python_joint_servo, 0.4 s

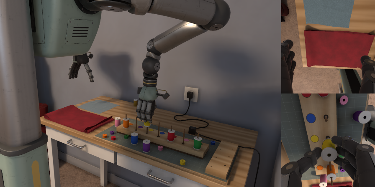R joints 83 37 -115 113 -65 -15 -17, 400 -169 114, -4 0 -100, -100 -2 4, 24, tips 0 -20 144, 23 15 146, 0 22 147, -23 16 145. L joints 102 55 -120 108 -69 0 -128, 480 319 213, 0 0 -100, 0 -100 0, 126, tips 0 76 145, 23 -74 147, 0 -74 147, -23 -74 147. Torso joints 823. Base. Camera -423 -632 501, 82 50 -28, 53 -85 3
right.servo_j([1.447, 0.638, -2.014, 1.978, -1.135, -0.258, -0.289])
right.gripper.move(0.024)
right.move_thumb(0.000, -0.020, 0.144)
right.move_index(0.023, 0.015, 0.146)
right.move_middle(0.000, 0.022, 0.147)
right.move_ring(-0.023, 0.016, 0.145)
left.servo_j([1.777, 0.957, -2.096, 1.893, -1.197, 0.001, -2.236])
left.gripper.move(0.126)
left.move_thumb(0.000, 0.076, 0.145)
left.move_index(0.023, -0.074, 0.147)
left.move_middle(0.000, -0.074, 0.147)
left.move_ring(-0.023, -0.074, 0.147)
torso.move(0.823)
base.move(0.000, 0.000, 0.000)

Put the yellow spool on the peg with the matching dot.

right.servo_j([1.386, 0.608, -2.054, 1.896, -1.061, -0.292, -0.346])
right.gripper.move(0.009)
right.move_thumb(0.000, -0.015, 0.142)
right.move_index(0.023, 0.016, 0.146)
right.move_middle(0.000, 0.014, 0.144)
right.move_ring(-0.023, 0.017, 0.146)
left.servo_j([1.774, 0.957, -2.097, 1.892, -1.194, -0.001, -2.237])
torso.move(0.825)
